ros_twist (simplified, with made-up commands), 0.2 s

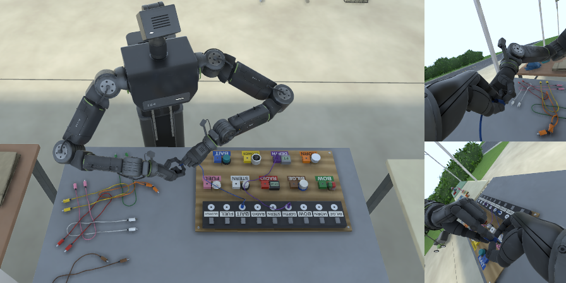R 374 -6 240, -52 81 -25, 81 38 -44, 3, tips 15 27 91, 15 48 92, 6 37 53, -8 36 47, -18 35 43. L 380 -4 260, -13 -57 -81, -62 69 -38, 3, tips 12 -26 105, 15 -45 106, 5 -38 53, -8 -34 48, -18 -34 43. Base. Camera 1162 -169 1436, -57 21 -79, 31 95 3

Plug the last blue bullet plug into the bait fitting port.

right_twist: {linear: {x: 0.000, y: 0.000, z: 0.000}, angular: {x: 0.00, y: 0.00, z: 0.00}}
right_gripper: {position: 0.004}
right_thumb: {thumb_x: -0.002, thumb_y: -0.023, thumb_z: 0.010}
right_index: {index_x: -0.003, index_y: 0.023, index_z: 0.010}
right_middle: {middle_x: 0.000, middle_y: 0.000, middle_z: 0.000}
right_ring: {ring_x: 0.000, ring_y: 0.000, ring_z: 0.000}
right_little: {little_x: 0.000, little_y: 0.000, little_z: 0.000}
left_twist: {linear: {x: 0.000, y: 0.000, z: 0.000}, angular: {x: 0.00, y: 0.00, z: 0.00}}
left_gripper: {position: 0.000}
left_thumb: {thumb_x: 0.000, thumb_y: 0.000, thumb_z: 0.000}
left_index: {index_x: 0.000, index_y: 0.000, index_z: 0.000}
left_middle: {middle_x: 0.000, middle_y: 0.000, middle_z: 0.000}
left_ring: {ring_x: 0.000, ring_y: 0.000, ring_z: 0.000}
left_little: {little_x: 0.000, little_y: 0.000, little_z: 0.000}
cmd_vel: {linear: {x: 0.000, y: 0.000}, angular: {z: 0.00}}
